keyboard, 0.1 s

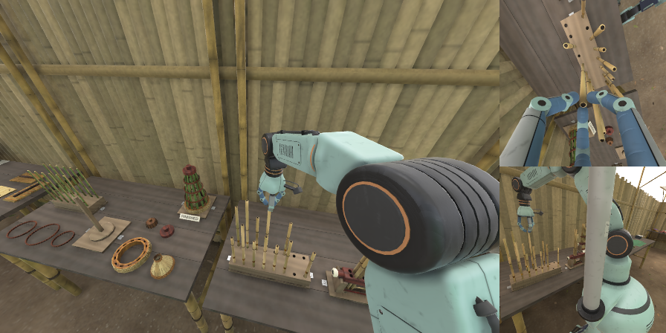R 78 471 446, 0 100 0, -91 0 -42, 16, tips 0 -15 146, 14 8 146, -15 9 146. Base. Head 11 34. Camera 854, 0 56 83, 100 0 0

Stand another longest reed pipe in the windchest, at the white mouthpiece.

> x8 thumb 0 1 0 index -1 -1 0 middle 2 -1 0
